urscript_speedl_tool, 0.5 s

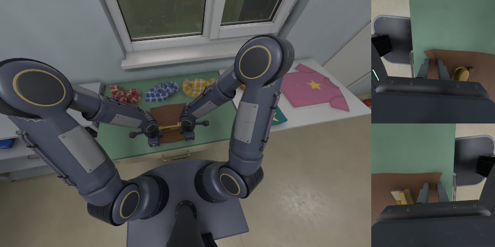R 13 659 289, 0 100 1, 18 1 -98, 21. L -159 659 257, 0 100 0, -17 0 98, 22. Base. Head -10 60. Camera 1432, 0 87 50, 100 0 0

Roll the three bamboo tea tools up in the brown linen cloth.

speedl(in_tool([0.001, -0.013, 0.000, 0.00, 0.01, 0.00]), a=5) # right
rq_move(235) # right
speedl(in_tool([0.000, 0.012, 0.000, -0.01, 0.00, 0.00]), a=5) # left
rq_move(231) # left
set_base([0.000, 0.000, 0.000])
set_head([0.00, 0.00])
